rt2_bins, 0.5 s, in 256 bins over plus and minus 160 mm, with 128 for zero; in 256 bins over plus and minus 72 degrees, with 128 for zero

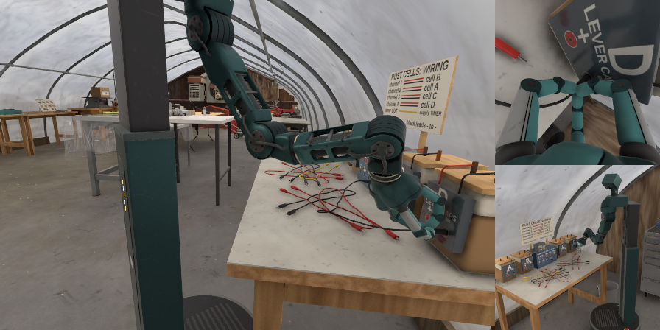R 351 -507 69, 47 -53 -71, -24 -85 47, 1, tips 0 -10 137, 5 3 134, -9 5 138. Base. Camera -233 -694 327, 52 81 -25, 84 -54 2

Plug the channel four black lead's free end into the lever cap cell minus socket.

0 128 129 128 128 128 128 213 128 113 130 141 135 132 114 136 132 128 128 128
